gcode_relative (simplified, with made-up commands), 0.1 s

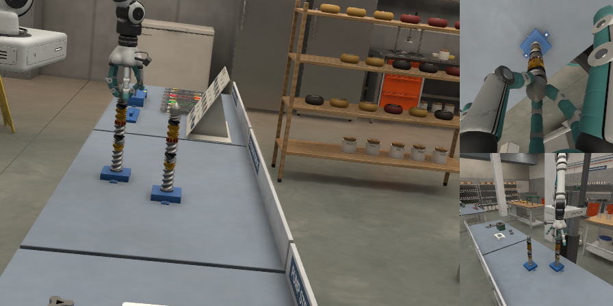R 318 322 279, 0 -1 -100, -100 0 0, 23, tips 0 -18 146, 102 -33 138, 11 16 146, -11 17 146, -104 -34 136. Base. Camera 823 -1738 677, -7 97 -25, 99 10 13

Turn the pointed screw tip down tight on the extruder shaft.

G91 G1 X0.6 Y-0.9 Z-0.2 A0.0 B0.1 C-11.3 S8.3
M100 (index) -2.1 0.6 1.3
M100 (little) 1.9 0.6 1.6
